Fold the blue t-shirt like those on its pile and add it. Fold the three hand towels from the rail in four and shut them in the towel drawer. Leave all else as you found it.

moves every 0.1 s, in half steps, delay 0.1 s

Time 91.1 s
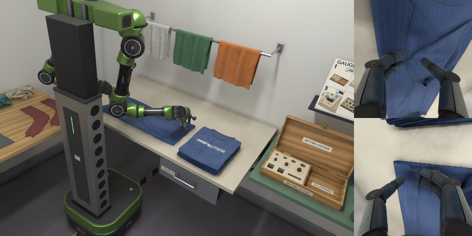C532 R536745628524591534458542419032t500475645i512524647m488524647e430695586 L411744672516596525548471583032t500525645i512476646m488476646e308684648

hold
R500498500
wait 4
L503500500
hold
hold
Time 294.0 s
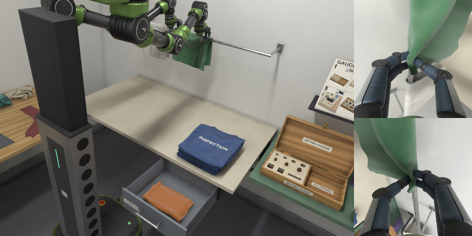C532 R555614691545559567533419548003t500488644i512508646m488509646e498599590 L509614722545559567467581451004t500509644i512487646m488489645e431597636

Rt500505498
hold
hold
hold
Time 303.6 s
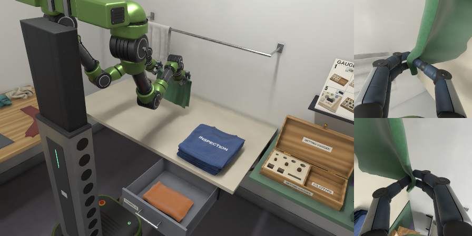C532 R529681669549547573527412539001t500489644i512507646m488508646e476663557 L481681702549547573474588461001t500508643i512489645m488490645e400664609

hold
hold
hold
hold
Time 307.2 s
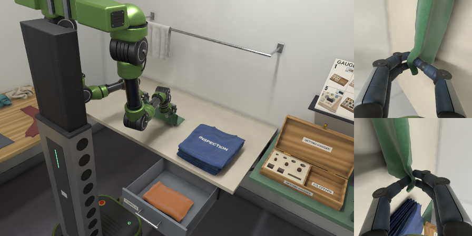C532 R509729636544562565535421551001t500489644i512507646m488507646e463677528 L460729670544562565465579449001t500508643i512489645m488490645e378677585

R468548446 L466548447
R466546444497500500500 L468546446497500500500
R466544444497500503500 L465544446
R465542443 L465542443497500500500
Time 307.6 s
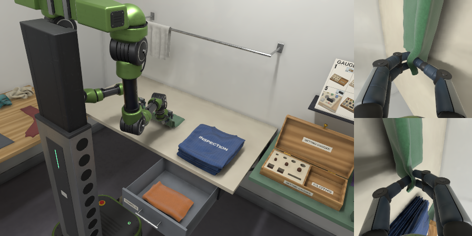C532 R504737628544563564536422552001t500489644i512507646m488507646e461678520 L455737662543563565464578448001t500508644i512489645m488491645e372678580

R463540442 L463538442497500503500
R462536440499498502500 L462536440
R463532439 L460532439
R461530438496500502500 L459530438497500500500
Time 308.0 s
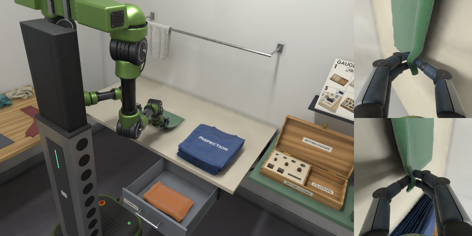C532 R498743619543564564536423553001t500489644i512507646m488507646e458678512 L449743653542564564464577447001t500508644i512489645m488491645e366678575

R460526436 L460526436497500500500
R458522435 L458522435497500500500
R460518434499500502500 L458518435496500502500
R460516434497500503500 L460516434
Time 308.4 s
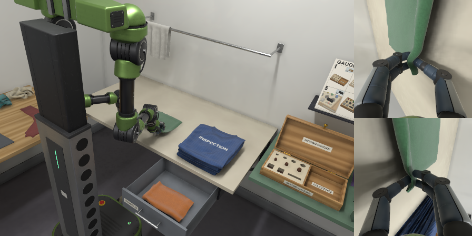C532 R492748609543565563537424554001t500489644i512507646m488507646e456678503 L443748643542565563463576446001t500508644i512489645m488491645e358678569

R460512434 L460512434
R460512434 L458512435499500502500
R465508443 L462508443499500502500
R471506454499500502500 L470506455
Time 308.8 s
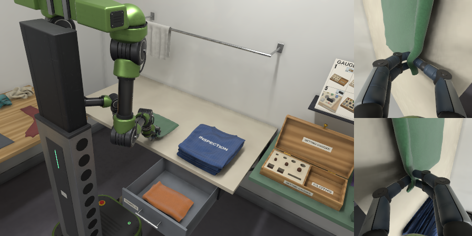C532 R486750599542566562538425554001t500489644i512507646m488507646e455676494 L436750633541566562463575445001t500508644i512489645m488491645e350676565

R481502473 L482502472
R490502484
hold
hold
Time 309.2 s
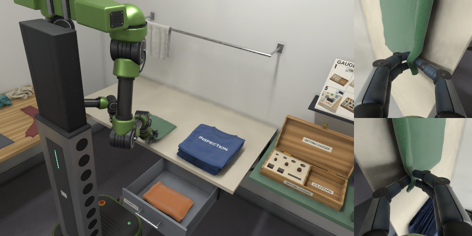C532 R483750595541567562538426555001t500489644i512507646m488507646e455675488 L433750628541567562463575445001t500508644i512489645m488491645e345675563

L498500499
hold
Li500510496
Rt500505498i500497498m500498498 Lt500496497i500503498m500502498
Rt500489501i500513501m500514501 Lt500513501i500489501m500487501
Rt500478502i500524501m500524501 Lt500524502i500479501m500478501
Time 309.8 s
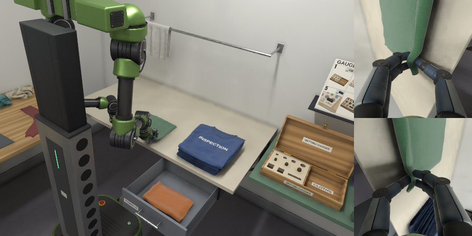C532 R483750594541567562538426555003t500489644i512508646m488508646e455675488 L433751628541567562462574445003t500509643i512489645m488490645e345675563

Rt500476502i500526501m500525501 Lt500526502i500478501m500477501
Rt500485501i500517500m500516500 Lt500517501i500486501m500485501
Lt500506500i500494500
R498502499t500495500 Lt500505500m500498500
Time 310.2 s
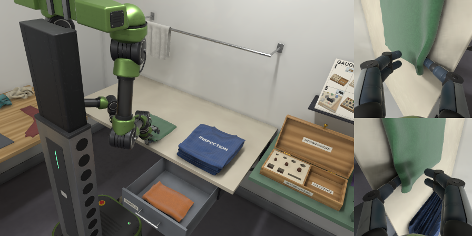C532 R483750595541567562538426555046t500469645i512532647m488532647e455675488 L433750628541567562463575445046t500531645i512468647m488468646e345675563

Rt500494500 Lt500505501
Lt500506501
Rt500493501 Lt500507501
Rt500493501 Lt500507501
R498500499t500492501 Lt500508501
L497500497
R497498497t500492501 L498500496t500509501
R497498495t500492501 L497498495
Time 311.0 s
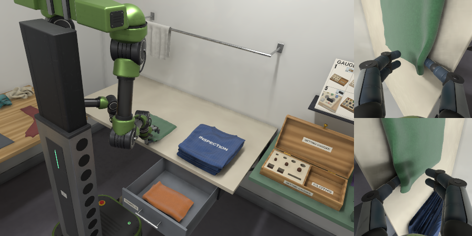C532 R483750595541567562538426555049t500468645i512533647m488533647e455675488 L433750628541567562463575445048t500532645i512467646m488467646e345675563

R495494493t500492501 L495494493t500509501
R494490489 L492490491
R492484488 L490484487
R490476484499502502500 L487476481497496500500
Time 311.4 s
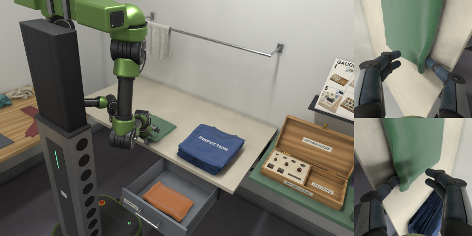C532 R482749594541567562538426555054t500463646i512534647m488533647e455675487 L433749627541567562463575445053t500537646i512467646m488467646e344674563

R489466488499508504500t500499500 L486466477496492499500t500503500
R494458500499518510500t500504500 L486458477490482497500t500496499
R500454516497528516500t500505500 L489454480483472496500t500494499
R507458532499534520500t500505500 L497458485478464495500
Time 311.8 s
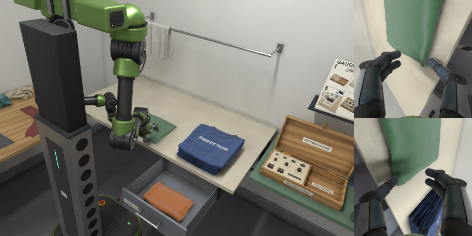C532 R481744592543569559544427553055t500462646i512533647m488533647e455674485 L430744624538568562466573440055t500539646i512467646m488467646e341673562

R512462542497538521500 L502464491478462495500
R514468549496538523500 L508470497478460495500t500498500
R515472553496540523500 L511474499477460493500
R515476553496540523500 L514476499477460493500
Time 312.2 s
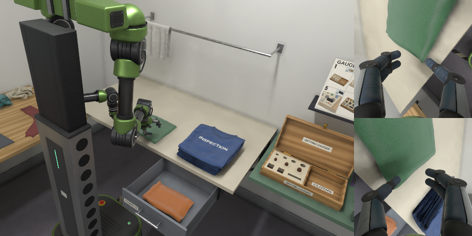C532 R483738599545575549562434543051t500465646i512534647m488533647e455676493 L430738623527575560483566427051t500535645i512467646m488467646e342674563

R514480554498540524500 L514478499477460493500
R513482556498538524500 L514480499477458493500
R513482556498538524500 L514484499477458493500
R513484556496540523500 L518486500477460493500
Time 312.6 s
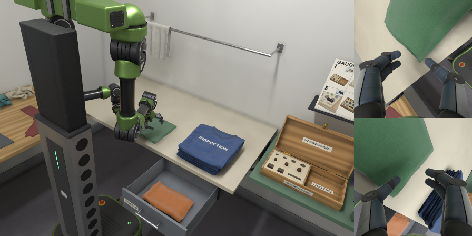C532 R485735607544581538578444529051t500466646i512534647m488533647e457678505 L432735623517581555503556417050t500534645i512467646m488467646e346675564

R510486556496540523500 L518488500477460493500
R509488558496540523500 L520488499478460495500
R509488558498538524500 L520490499478460495500
R507490556498538524500 L521490497477460493500
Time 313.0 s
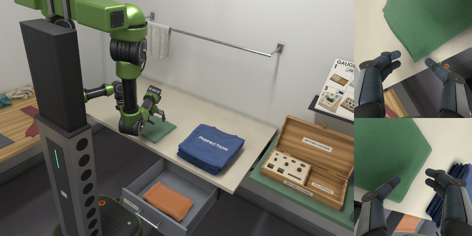C532 R487733616541587527589455512051t500466646i512534647m488533647e459678518 L435733623508588548523545414050t500534645i512467646m488467646e352676566

R505492555498538524500 L521492497477460493500
R505494555496540523500 L524492497477458493500
R504494556496540523500 L525494495477458493500
R501496557498540524500 L525498495477460493500
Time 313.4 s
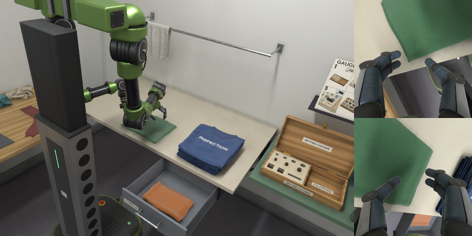C532 R488732625534593517594467493051t500466646i512534647m488533647e463677529 L439732622502593537544533416050t500534645i512467646m488467646e357677569

R500498558499540523500 L526500494477460493500
R499500557499538523500 L526500494477460493500
R496502557499538523500 L528502492477460493500
R494504556498538524500 L529506491477460493500
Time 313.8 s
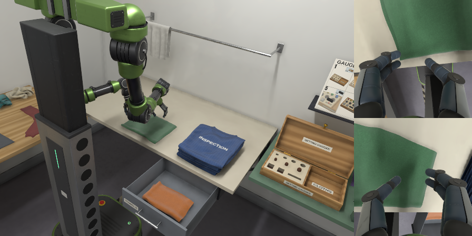C532 R488733634524597509594479473051t500466646i512534647m488533647e466674540 L443733621498597525563521425050t500534645i512467646m488467646e361678571

R491506556498540524500 L532508491478460492500
R490510557496540523500 L532512488478458492500
R486514559498540524500 L533516486478458495500
R480524560499538523500 L536524483477460493500
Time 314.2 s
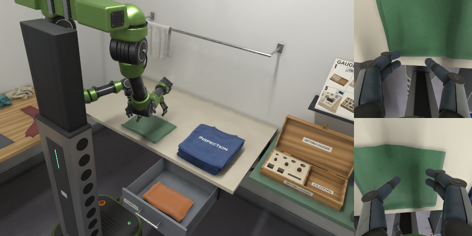C532 R486734643513599503588490453051t500466646i512534647m488533647e469670549 L448734619497599512579510439050t500534645i512467646m488467646e364678574

R473532559499538523500 L540532481480462493500
R471538549498530517500 L535540480484470494500
R474538536500520513500 L528538482488478495500
R482526521500510506500 L519528487
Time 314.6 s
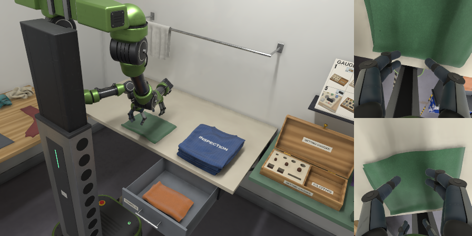C532 R482739652502600500578498437051t500466646i512534647m488533647e472665559 L454740617499600501589502455050t500534645i512467646m488467646e367678575

R489514509
hold
hold
hold
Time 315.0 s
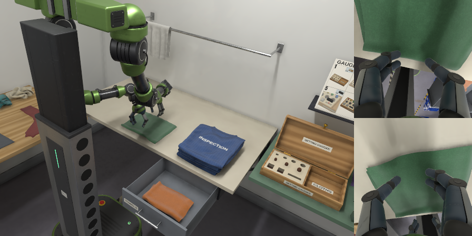C532 R481742655500600500576500435051t500466646i512534647m488533647e472663562 L456742616500600499591500458050t500534645i512467646m488467646e368678576

hold
R500510500500496500500 L500508503500504500500
R500518503500490500500 L502518504500508500500
R502526504500486500500 L503526508500512500500
R500528506500484500500 L506530508500514500500
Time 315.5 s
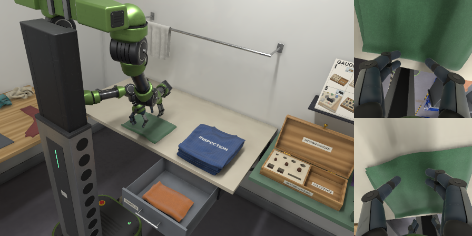C532 R481744655500600500577500436051t500466646i512534647m488533647e472662564 L456743616500600499590500457050t500534645i512467646m488467646e368678576

R499530504500484500500 L505530510500514500500
R499528504500486500500 L505530507500514500500
R499524502500490500500 L502526504
R500522500 L502522501
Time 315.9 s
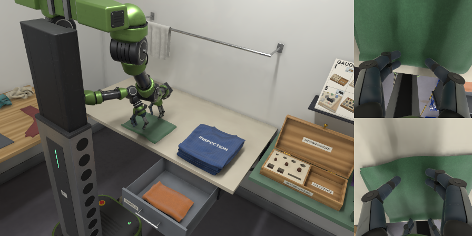C532 R481748656500600500582500443051t500466646i512534647m488533647e474658569 L457748617500600499587500450050t500534645i512467646m488467646e371678578

R500518497 L500520500
R500518497 L500518500
R500516497 L498518499
R500516497 L498518499
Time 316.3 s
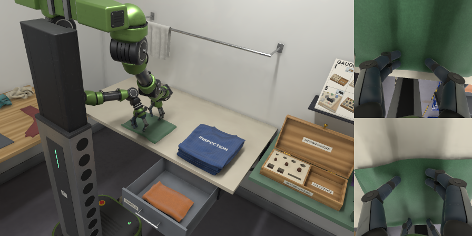C532 R481752656500600500584500445051t500466646i512534647m488533647e475654573 L457752618500600499586500448050t500534645i512467646m488467646e373678579

R500510497
hold
Ri500499500
Rt500500499m500499500 Lm500500501
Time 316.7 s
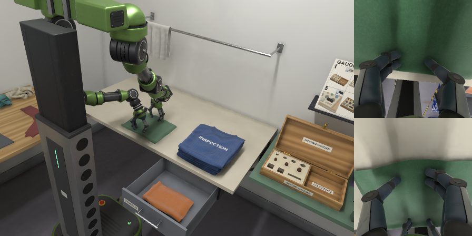C532 R481754656500600500583500445051t500466646i512534646m488533646e476651577 L457754618500600499586500449050t500534645i512467646m488467646e373678580

hold
Lt500500501
Rt500503500i500497500m500497500 Lt500497501i500503501m500503501
Rt500504500i500495500m500496500 Lt500495500i500504500m500505500
Rm500496500 Lt500495500i500505500
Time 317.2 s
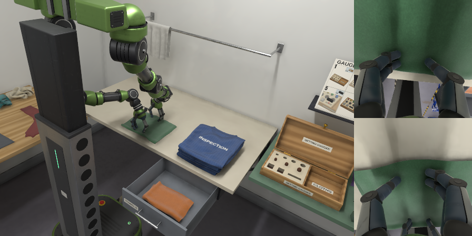C532 R481754656500600500583500445049t500466645i512533646m488533646e476650577 L457754618500600499586500449048t500533646i512468647m488467647e373678580

R498504496t500504500i500495500m500496500 Lt500494500i500505500m500506500
Ri500496500m500496500 Lt500495500i500505500m500505500
Rt500504500i500496500m500496500 Lt500495500i500505500m500505500
Ri500496500m500496500 Lt500494500i500505500m500505500
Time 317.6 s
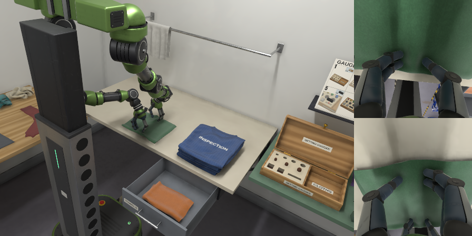C532 R481754657500600500583500445042t500470645i512529646m488529646e476650577 L457754618500600499586500449038t500528646i512472646m488472647e373678580

Rt500504500i500496500m500496500 Lt500494500m500505500
Rt500504501i500496501m500496501 Lt500494500i500504500m500505500
Ri500496501m500496501 Lt500494500i500504500m500505500
Rt500504500i500496500m500496500 Lt500494500i500504500m500505500
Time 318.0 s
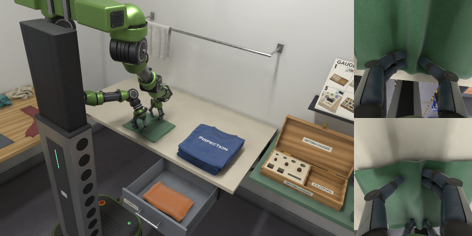C532 R481754657500600500583500445035t500473645i512526647m488526646e476650578 L457754618500600499586500449028t500522646i512477646m488477647e373678580

Rt500505500i500495500m500495500 Lt500494500i500504500m500505500
Rt500505500i500494500m500495500 Lt500494500i500504501m500505500
Rt500505500m500495500 Lt500494500i500504501m500505500
Rt500505500i500495500m500495500 Lt500494499i500504500m500505500
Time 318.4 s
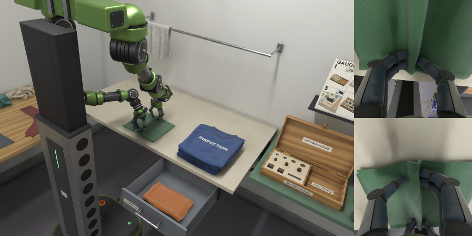C532 R481754657500600500583500445027t500478645i512521647m488521647e476650578 L457754618500600499586499449018t500516646i512481647m488481647e373678580

Rt500505500i500495500m500495500 Lt500493500i500506500m500505500
Rt500505500i500495500m500495500 Li500506500m500506500
Rt500505500i500495500m500495500 Lt500499500i500506500m500506500
Rt500505500i500495500m500495500 Lt500499499i500507499m500507499
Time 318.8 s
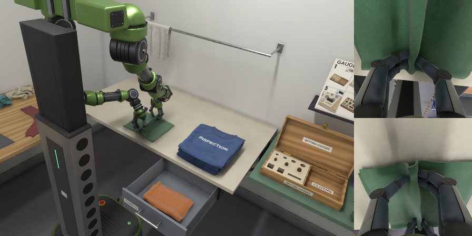C532 R481754657500600500583500445018t500482646i512517647m488517647e476650577 L457753618500600499586499449012t500512647i512484647m488484648e373678580

Rt500506500i500495500m500495500 Li500507499m500508499
Rt500501500i500494500m500494500 Li500507499m500503499
Rt500500499m500494499 Li500507499
Ri500494499m500493499 Lt500494498i500504498m500506498
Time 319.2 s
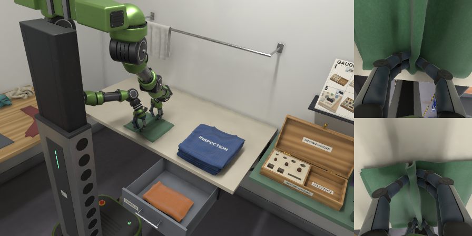C532 R481753657500600500583500445013t500484646i512513647m488515647e476650578 L457753618500600499586500449010t500514646i512487648m488486648e373678580

Ri500493499m500493499 Lt500488495i500509496m500511496
Lt500481491i500514493m500516493
Ri500494500m500494500 L498506496t500481490i500515493m500517493
Rt500501500i500494500m500499500 Lt500483492
Rt500506498i500495498m500494498
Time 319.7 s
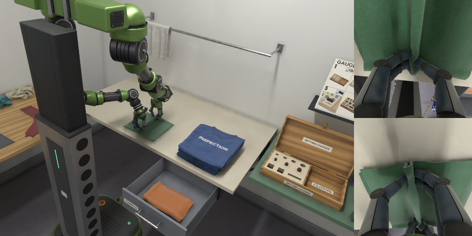C532 R481754657500600500583500445010t500482645i512509647m488510647e476650577 L457754618500600499586500449003t500509644i512489647m488488647e373678580

Rt500514495i500490495m500489495 Lt500485493
Rt500520492i500485493m500484493
Ri500486493
Rm500487494
hold
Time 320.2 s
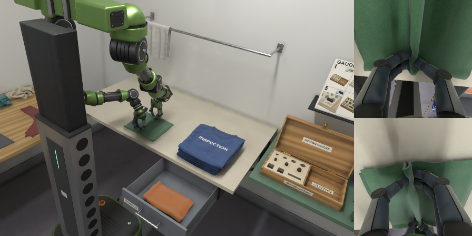C532 R481754657500600500584500445005t500485645i512507646m488507646e476650577 L457754618500600499586500449003t500508644i512489647m488488647e373678580

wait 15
R500502494
R500500494 L498500496
R500498494 L498498496
R500494494 L498496496
R500492494 L497492495
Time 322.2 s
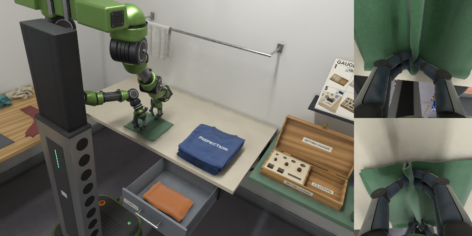C532 R481754657500600500583500445005t500485645i512507646m488507646e476651577 L457753618500600499586500449003t500508644i512489647m488488647e373678580

R500488494 L497490495
R498484496t500516493 L498486496
R500478497 L497480497
R500470497 L498472499
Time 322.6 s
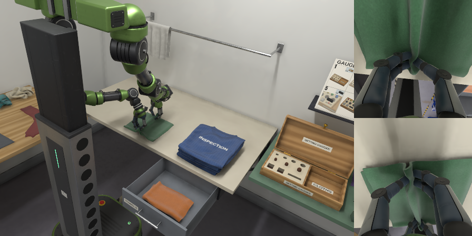C532 R481752656500600500584500445004t500486644i512507647m488507646e475654574 L457752618500600499586500448002t500508644i512489646m488489646e373678579

R500462497 L498462499
R500452497 L500452497
R498444496 L500444497
R498438499 L500438497
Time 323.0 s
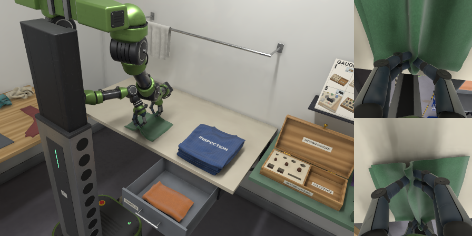C532 R481746656500600500584500445004t500486644i512507647m488507646e474658569 L457746618500600499586500449002t500508644i512489646m488489646e372678579

R498436499 L500436497
R498434499 L498436499
R500434497 L498436499
R500434497 L498436499
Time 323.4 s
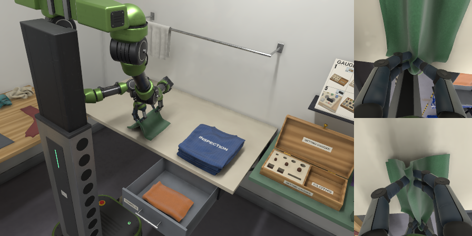C532 R481736656500600500583500445004t500486644i512507647m488507646e473661565 L457736618500600499586499449002t500508644i512489646m488489646e371678578

R500434497 L498436499
R500436497 L500436497
R500434497 L498436496
R497436495500502500500 L497436495
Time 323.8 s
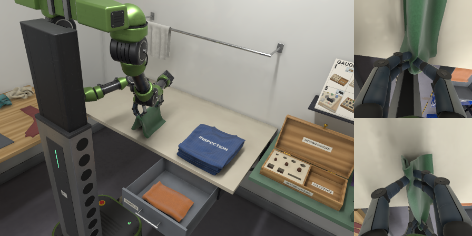C532 R481726656500600500584500445004t500486644i512507647m488507646e472662563 L457726618500600499586500449002t500508644i512489646m488489646e371678578

R495436490 L494436492
R492438485500504500500 L490436487
R490438481500506500500 L487438481500498500500
R488440477500508500500 L484440478
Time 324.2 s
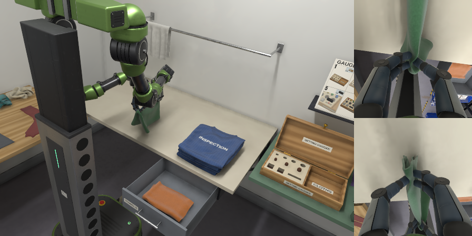C532 R480716655500600500583500444004t500486644i512507647m488507646e472664562 L456716617500600499586500449002t500508644i512489646m488489646e371678578

R487440475500510500500 L483442477
R487442473500510500500 L481442476500498500500
R487442473500510500500 L481442476
R487442473500510500500 L481442476500498500500
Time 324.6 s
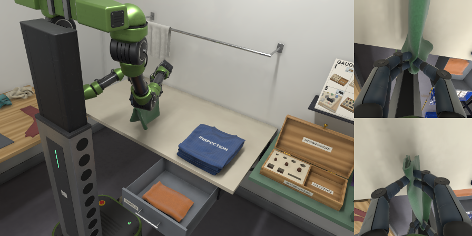C532 R478707651500600500580500440004t500486644i512507646m488507646e470666558 L454707614500600499586499450002t500508644i512489646m488489646e370678577

R487442473500508500500 L483442477500496500500
R487440475500508500500 L484440478
R490438478500508500500 L486440480
R492438482 L489438482
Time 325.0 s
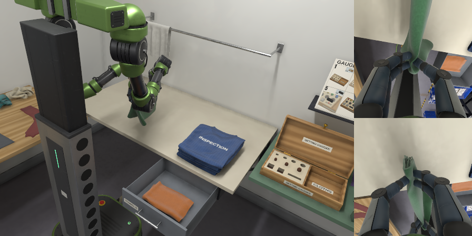C532 R476698647500600501577500436004t500486644i512507646m488507646e469667556 L451698610500600499587499451002t500508644i512489646m488489646e369678577

R493440486 L490440487
R497456492 L494456492
R498474496500502500500 L497474495
hold
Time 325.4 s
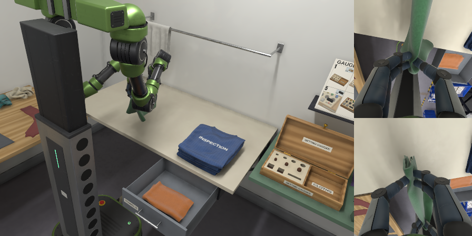C532 R476689645500600501576500435004t500486644i512507646m488507646e469667556 L450689609500600499587499451002t500508644i512489646m488489646e371678578

hold
hold
hold
hold
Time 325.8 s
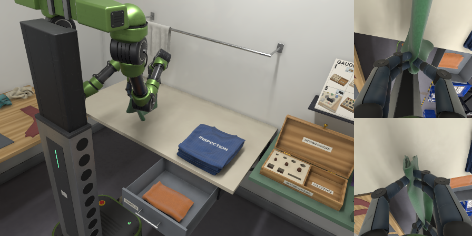C532 R476689645500600501575500434004t500486644i512507646m488507646e469667556 L450688609500600499587499451002t500508644i512489646m488489646e372678578

hold
hold
hold
hold
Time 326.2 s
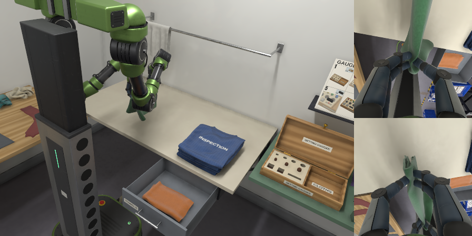C532 R476689645500600501575500434004t500486644i512507646m488507646e469667556 L450688609500600499587499451002t500508644i512489646m488489646e372678578

hold
hold
B500500498
B501501492
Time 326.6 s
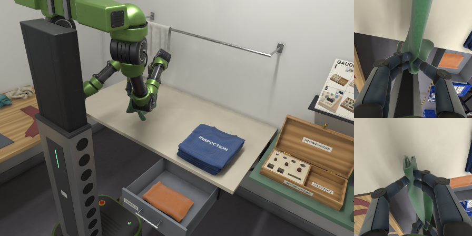C532 R476689645500600501575500434004t500486644i512507646m488507646e469667556 L450688609500600499587499451002t500508644i512489646m488489646e372678578

B502502485
B502503478
B503504471
B504504465
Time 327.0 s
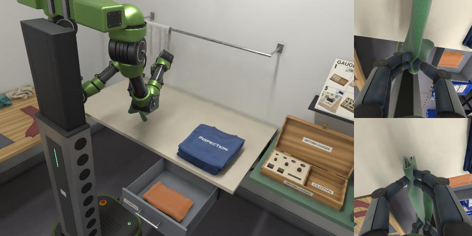C532 R481689643500600501572500430004t500486644i512507646m488507646e470667555 L453689607500600499585499447002t500508644i512489646m488489646e374678581

B504505459
B505506452
B506507446
B506507442
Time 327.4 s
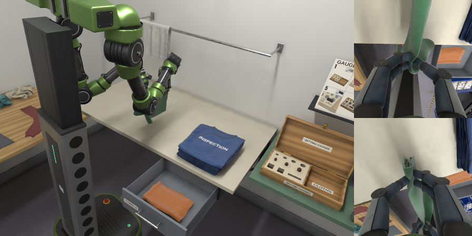C532 R495689634501600501562500422004t500486644i512507646m488507646e472667549 L463688603500600499577499436001t500508644i512489646m488489646e380678586

B506508437
B507508432
B508509428
B509509425
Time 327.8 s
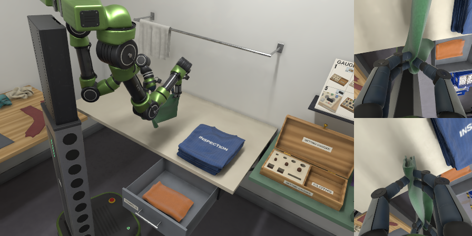C532 R513689618501600500546500411004t500486644i512507646m488507646e474667539 L475688594500600499563499422001t500507643i512489646m488489646e390678594

B509509422
B509509419
B509510417
B509510416
